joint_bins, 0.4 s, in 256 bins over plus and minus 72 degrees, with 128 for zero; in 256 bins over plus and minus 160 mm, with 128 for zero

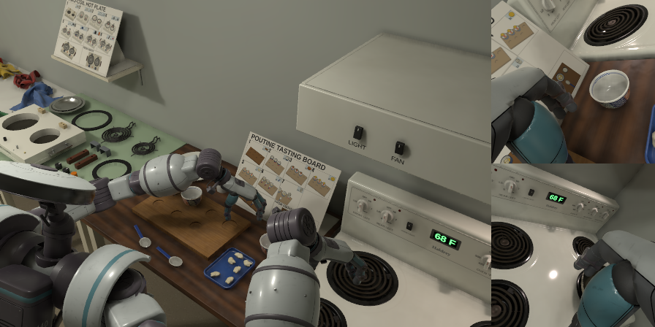R joints 109 122 -55 132 -101 92 -121, 341 -639 327, -1 0 -100, 63 -78 0, 119, tips 21 -14 152, 30 130 154, 6 130 155. L joints 93 10 -63 93 59 -76 13, 699 -239 106, -1 0 -100, -50 87 1, 91, tips 21 -2 153, 34 -114 155, 9 -113 155. Torso joints 455. Camera -456 -780 1248, 74 34 -58, 41 -91 -1

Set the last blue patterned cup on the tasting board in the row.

128 128 128 128 128 128 128 255 128 128 128 128 128 128 128 128 128 130 111 122 117 121 130 135 196 128 128 128 128 128 128 128 128 128 128
